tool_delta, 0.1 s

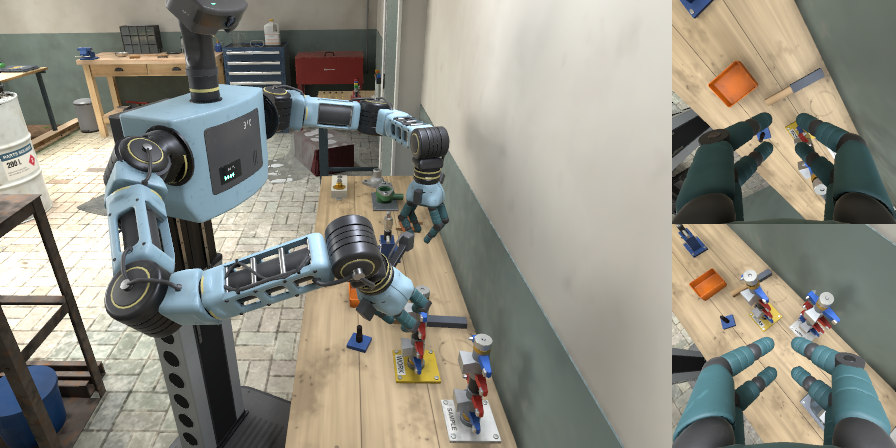R 103 489 612, 39 82 42, 74 -1 -67, 16, tips 19 -17 130, 19 15 130, -19 16 129, -19 -16 129. L 199 532 967, 1 100 -1, 82 -1 -58, 24, tips 18 20 131, 19 -20 131, -19 -20 131, -19 21 131. Base. Camera 800, -1 46 89, 100 1 0

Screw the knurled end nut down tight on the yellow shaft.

R546474550513477478508t500497502i500505502m500504502r500496502 L568463491501500476501t500501500i500500500m500500501r500500500 B500500500
